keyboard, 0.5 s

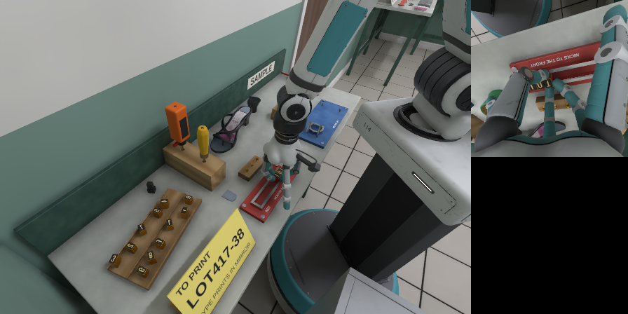R 144 539 464, 1 100 -1, -98 1 22, 16, tips 0 -15 147, 105 -34 136, 8 12 146, -11 15 147, -109 -35 133. Base. Camera 1379, 2 71 71, 100 -4 0

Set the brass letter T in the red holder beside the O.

> thumb 0 -4 2 ring -2 6 2
